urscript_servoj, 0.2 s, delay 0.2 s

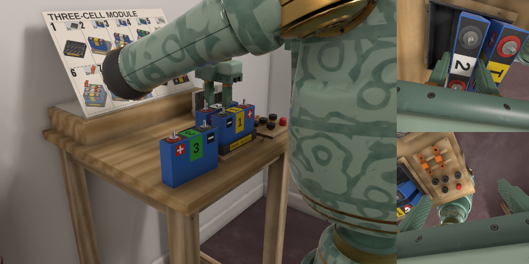R joints 129 59 -112 129 -106 102 -136, 370 -245 218, 1 0 -100, -17 -98 0, 110. L joints 72 13 -74 109 118 -135 -130, 381 6 95, 2 0 -100, -100 0 -2, 40. Torso joints 338. Base. Camera -107 615 336, 63 -69 -36, -74 -67 -2
servoj([2.2539, 1.0286, -1.9617, 2.2488, -1.8494, 1.7789, -2.3680]) # right
rq_move(0) # right
servoj([1.2545, 0.2293, -1.2970, 1.9061, 2.0651, -2.3543, -2.2749]) # left
rq_move(163) # left
set_torso([0.338])
set_base([0.000, 0.000, 0.0000])

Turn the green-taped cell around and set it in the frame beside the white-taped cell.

servoj([2.2545, 1.0276, -1.9609, 2.2493, -1.8488, 1.7795, -2.3668]) # right
servoj([1.4089, 0.2674, -1.3029, 1.9692, 2.2319, -2.3445, -2.2173]) # left
set_base([0.000, 0.000, -0.0001])
